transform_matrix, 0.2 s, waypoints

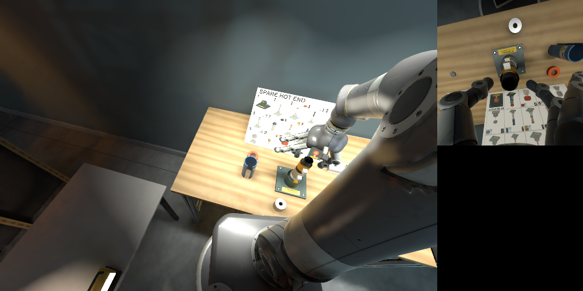R 387 -162 1023, -1 2 -100, 43 90 1, 68, tips 0 -47 175, 30 122 160, 0 45 178, -30 121 161. Base. Head 4 55. Camera 13 162 1606, 58 4 -82, 7 -100 0
matrix: -0.901 0.434 -0.014 0.387 0.434 0.901 0.016 -0.162 0.020 0.008 -1.000 1.023; gripper: 0.068; thumb: 0.000 -0.047 0.175; index: 0.030 0.122 0.160; middle: 0.000 0.045 0.178; ring: -0.030 0.121 0.161
base: 0.000 0.000 0.000
head: 0.073 0.955

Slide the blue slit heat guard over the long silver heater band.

matrix: -0.916 0.402 -0.014 0.390 0.402 0.916 0.016 -0.141 0.019 0.009 -1.000 1.056; gripper: 0.069; thumb: 0.000 -0.048 0.175; index: 0.030 0.125 0.157; middle: 0.000 0.044 0.178; ring: -0.030 0.125 0.157
